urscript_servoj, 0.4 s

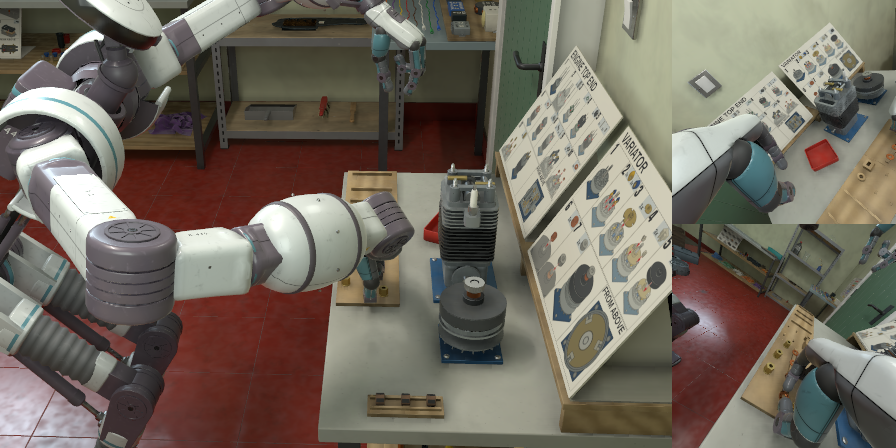R joints -43 119 70 108 125 -53 -58, 668 -203 6, 0 4 -100, 0 100 4, 2, tips 24 41 133, 27 73 135, 8 54 87. L joints 147 54 -85 113 85 -76 42, 720 158 285, 0 0 -100, -94 34 0, 11, tips 21 -36 153, 23 -80 155, 9 -54 93. Torso joints 274. Base. Camera 686 -1513 896, -5 87 -49, 100 5 -1
servoj([-0.7507, 2.0817, 1.2280, 1.8774, 2.1804, -0.9291, -1.0172]) # right
rq_move(250) # right
set_thumb([0.024, 0.041, 0.133]) # right
set_index([0.027, 0.073, 0.135]) # right
set_middle([0.008, 0.054, 0.087]) # right
servoj([2.5666, 0.9412, -1.4922, 1.9723, 1.4901, -1.3320, 0.7366]) # left
rq_move(232) # left
set_thumb([0.021, -0.036, 0.153]) # left
set_index([0.023, -0.080, 0.155]) # left
set_middle([0.009, -0.054, 0.093]) # left
set_torso([0.274])
set_base([0.000, 0.000, 0.0000])

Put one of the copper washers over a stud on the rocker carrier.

servoj([-0.7419, 2.0801, 1.2291, 1.8796, 2.1831, -0.9364, -1.0122]) # right
rq_move(255) # right
set_thumb([0.025, 0.046, 0.131]) # right
set_index([0.028, 0.068, 0.133]) # right
set_middle([0.008, 0.054, 0.081]) # right
set_base([0.000, 0.000, -0.0001])
